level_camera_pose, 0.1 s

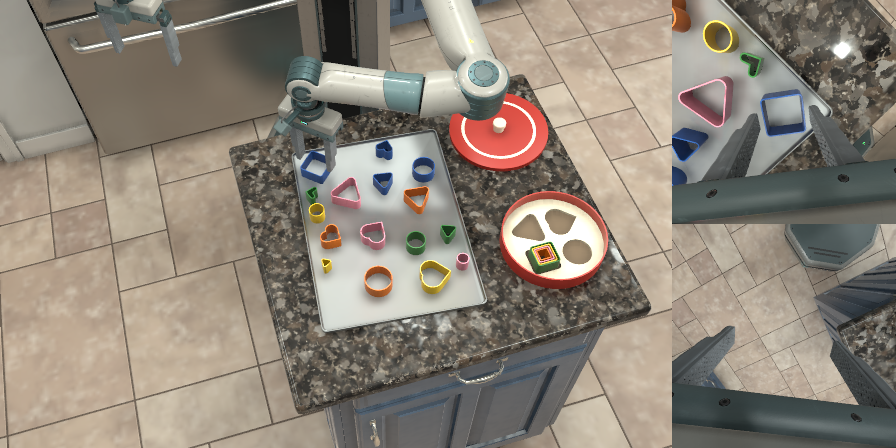R -480 1246 1242, 0 100 0, 94 0 -33, 128. L -127 1430 1078, 0 100 0, -88 0 48, 66. Base. Camera 1481, -5 84 53, 100 6 0
R380812561500600500594500467128 L468857520500600500412500548066 B500500500

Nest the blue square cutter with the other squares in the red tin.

L469861520500600500412500547066
